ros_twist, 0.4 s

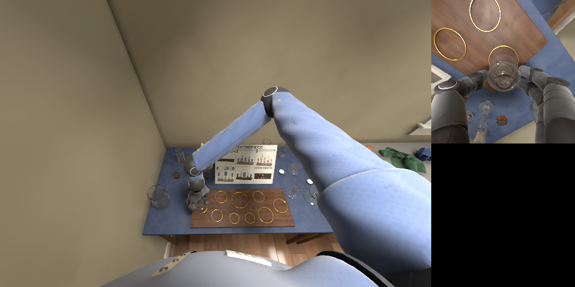R 475 97 102, 5 5 -100, -62 79 0, 58, tips 0 -40 176, 15 40 178, -15 41 178. Base. Camera 137 -3 986, 68 -1 -74, -1 -100 0

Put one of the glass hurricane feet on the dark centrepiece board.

twist: {linear: {x: -0.017, y: -0.016, z: -0.020}, angular: {x: 0.00, y: 0.00, z: 0.00}}
gripper: {position: 0.043}
thumb: {thumb_x: 0.000, thumb_y: 0.000, thumb_z: 0.000}
index: {index_x: 0.000, index_y: 0.000, index_z: 0.000}
middle: {middle_x: 0.000, middle_y: 0.000, middle_z: 0.000}
cmd_vel: {linear: {x: 0.000, y: 0.000}, angular: {z: 0.000}}
